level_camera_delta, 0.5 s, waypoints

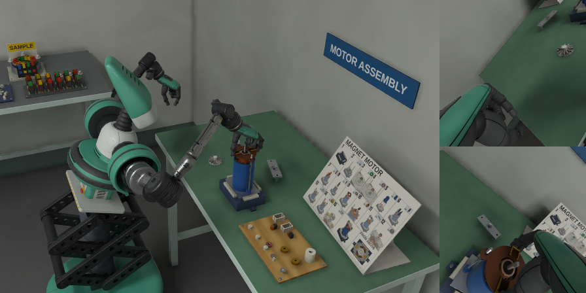R 126 946 1449, 0 100 0, 91 0 42, 83, tips 15 -2 125, 24 97 127, 6 96 125, -10 42 56, -22 42 51. L -185 1002 1910, -1 100 0, -100 -1 -2, 8, tips 15 -31 124, 15 -63 126, 7 -44 74, -10 -40 66, -22 -39 59. Base. Camera 1161, 2 54 84, 100 -3 0

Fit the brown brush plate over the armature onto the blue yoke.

R499528500499501499485t501513501i499494501m500491500r500499501l500500500 L500500500499500499499t500500500i500501499m500500500r500500500l501501499 B500500500
